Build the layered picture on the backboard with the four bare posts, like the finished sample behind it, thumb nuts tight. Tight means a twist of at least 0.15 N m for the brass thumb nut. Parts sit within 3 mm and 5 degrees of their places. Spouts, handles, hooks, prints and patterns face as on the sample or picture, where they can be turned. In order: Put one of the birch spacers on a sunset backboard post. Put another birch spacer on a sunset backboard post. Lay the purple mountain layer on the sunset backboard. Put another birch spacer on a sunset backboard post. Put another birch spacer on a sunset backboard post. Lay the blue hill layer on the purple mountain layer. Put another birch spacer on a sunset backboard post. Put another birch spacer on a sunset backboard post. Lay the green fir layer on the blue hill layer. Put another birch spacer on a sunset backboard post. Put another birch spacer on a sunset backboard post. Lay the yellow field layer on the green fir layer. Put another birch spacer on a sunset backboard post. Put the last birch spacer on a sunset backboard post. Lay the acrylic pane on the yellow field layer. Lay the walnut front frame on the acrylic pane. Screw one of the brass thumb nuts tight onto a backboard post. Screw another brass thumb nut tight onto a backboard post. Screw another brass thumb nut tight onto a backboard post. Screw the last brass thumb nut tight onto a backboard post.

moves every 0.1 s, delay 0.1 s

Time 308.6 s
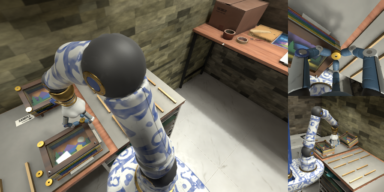C550 R431641331501600500557499582029t500477632i520511632m480511632e490535294

R500500500499447501500i501501501
R500500501499447500500
R501500501500448500500
R500500500500447501500e505500506
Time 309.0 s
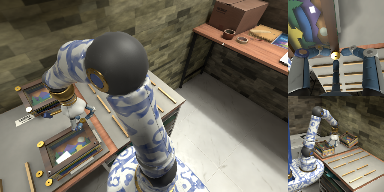C550 R432641331500600500479500598031t500476633i521512633m480512633e490535295

R500500500500447501500
R500500500500447500500
R500500500500447500500
R500500500500447500500
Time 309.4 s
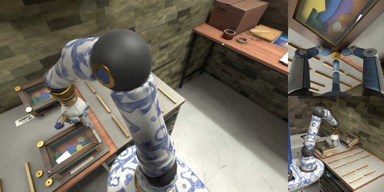C550 R431641331500600500415500552031t500476633i521512633m480512633e492535298

R500500500500447500500
R500499500500448500500
R500499500500447500500
R500500500500447500500
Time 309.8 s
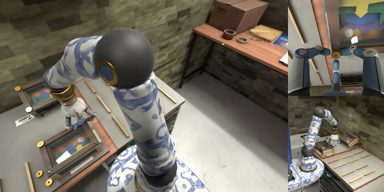C550 R431641331500600499404500474031t500476633i521512633m480512633e493535299

R500500500500447500500
R501500500500448500500
R501500500500447500500
R500500500500447500500
